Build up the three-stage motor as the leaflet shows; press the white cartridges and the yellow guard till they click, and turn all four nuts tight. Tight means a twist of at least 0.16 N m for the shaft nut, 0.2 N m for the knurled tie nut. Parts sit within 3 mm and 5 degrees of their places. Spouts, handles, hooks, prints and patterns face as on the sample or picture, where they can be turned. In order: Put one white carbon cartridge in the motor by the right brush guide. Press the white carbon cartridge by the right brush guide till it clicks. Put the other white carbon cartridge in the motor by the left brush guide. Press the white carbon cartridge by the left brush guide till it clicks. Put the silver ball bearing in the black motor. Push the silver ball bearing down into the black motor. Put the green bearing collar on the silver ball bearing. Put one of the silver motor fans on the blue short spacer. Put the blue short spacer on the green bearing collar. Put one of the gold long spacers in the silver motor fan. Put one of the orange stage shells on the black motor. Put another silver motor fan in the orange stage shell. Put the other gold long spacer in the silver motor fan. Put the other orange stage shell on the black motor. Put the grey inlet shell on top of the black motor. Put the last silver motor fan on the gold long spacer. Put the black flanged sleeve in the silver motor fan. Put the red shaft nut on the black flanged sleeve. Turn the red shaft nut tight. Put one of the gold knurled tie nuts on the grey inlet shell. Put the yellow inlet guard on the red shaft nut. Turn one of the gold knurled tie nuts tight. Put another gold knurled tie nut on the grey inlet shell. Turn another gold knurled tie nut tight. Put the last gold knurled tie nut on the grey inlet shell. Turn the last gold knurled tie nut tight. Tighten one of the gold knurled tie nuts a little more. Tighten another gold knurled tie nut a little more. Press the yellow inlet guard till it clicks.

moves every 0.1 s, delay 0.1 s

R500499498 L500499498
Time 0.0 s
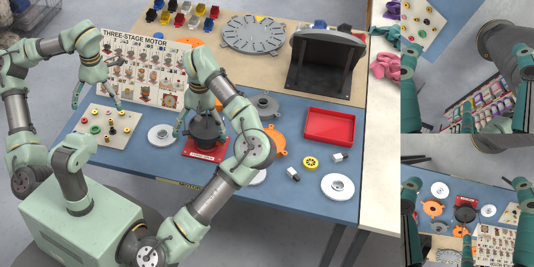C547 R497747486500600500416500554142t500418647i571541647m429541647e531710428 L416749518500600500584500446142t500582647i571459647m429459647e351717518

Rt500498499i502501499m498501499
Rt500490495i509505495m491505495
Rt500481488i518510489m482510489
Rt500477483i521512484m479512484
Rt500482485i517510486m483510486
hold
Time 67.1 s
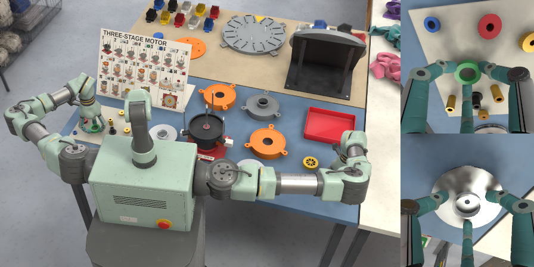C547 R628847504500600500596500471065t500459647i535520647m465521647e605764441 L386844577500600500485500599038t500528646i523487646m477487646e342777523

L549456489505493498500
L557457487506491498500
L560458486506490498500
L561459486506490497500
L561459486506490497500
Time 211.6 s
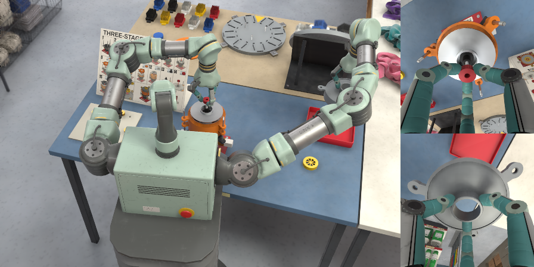C547 R627767549500600500591500458043t500470645i525514645m474515645e608727483 L504787557500600500401500515022t500519646i517491645m484491646e433736553

L498504497498464503500
L498506497498465503500
L499508497499476502500
L499510498
L499509498
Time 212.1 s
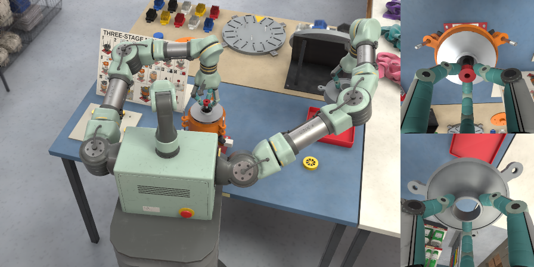C547 R627767549500600500591500458043t500470645i525514645m474515645e608727483 L503790556497600497403496477022t500519646i517491645m484491646e435738554

L498506499500499500500
Li483510491m517509491
hold
hold
L499500499
L499497499t500485493m516510491
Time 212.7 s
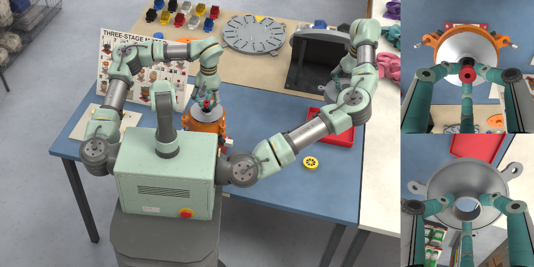C547 R627767549500600500591500458043t500470645i525514645m474515645e607727484 L503790556497600497403497474021t500520646i517492645m485491645e435739554

L499494498
L499492498
hold
hold
hold
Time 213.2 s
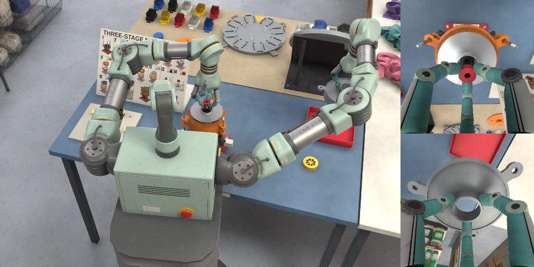C547 R627767550500600500591500458043t500470645i525514645m474515645e608727483 L504789556497600497403496475022t500520646i517491645m485491645e435738554

L498498499
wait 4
L497499499
hold
hold
hold
